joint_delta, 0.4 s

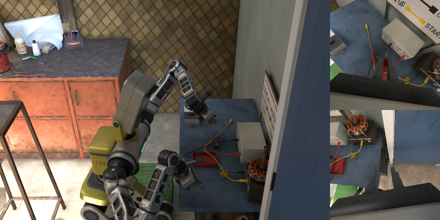R joints 89 60 -43 124 -87 101 37, 399 -215 1005, 52 24 -82, 42 -91 0, 31. L joints 143 43 -112 120 -84 101 109, 404 236 991, 43 41 -80, 69 -73 -1, 11. Torso joints 228. Base. Camera 521 -1236 2090, -19 80 -57, 98 21 -4

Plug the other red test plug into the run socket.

R500500500499501500499500 L442341536388502441489489
